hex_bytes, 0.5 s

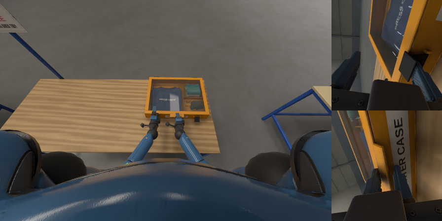R 99 841 434, 0 47 88, 0 88 -47, 25. L -87 797 446, 1 32 95, -1 95 -32, 92. Base. Head 0 60. Camera 926, 0 87 50, 100 0 0

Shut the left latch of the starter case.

804801800800800800C028017ED82C800800800070800800800800800
